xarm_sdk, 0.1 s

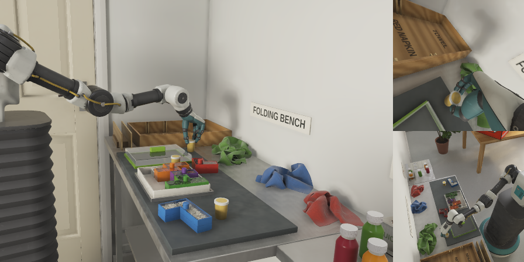R 716 -81 71, 0 0 -100, 95 30 1, 31, tips 15 22 125, 24 68 125, 6 67 125, -10 40 62, -21 39 56. Base. Camera -13 -1327 421, 51 84 -21, 86 -51 3
arm.set_servo_cartesian([715.5, -81.4, 70.5, 179.7, -0.2, 107.5])
arm.set_gripper_position(271)
arm.move_thumb(14.7, 21.9, 124.5)
arm.move_index(23.6, 68.1, 125.4)
arm.move_middle(5.9, 67.0, 125.0)
arm.move_ring(-9.6, 39.9, 61.8)
arm.move_little(-20.8, 39.1, 55.6)
base.move(0.0, 0.0, 0.0)

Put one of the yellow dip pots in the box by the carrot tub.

arm.set_servo_cartesian([716.0, -81.2, 104.6, 179.6, -0.2, 107.5])
arm.set_gripper_position(142)
arm.move_thumb(15.1, 29.5, 123.1)
arm.move_index(23.0, 63.1, 124.1)
arm.move_middle(5.9, 64.5, 124.1)
arm.move_ring(-9.6, 40.9, 59.8)
arm.move_little(-20.8, 40.1, 53.6)
base.move(-0.2, 0.1, 0.0)
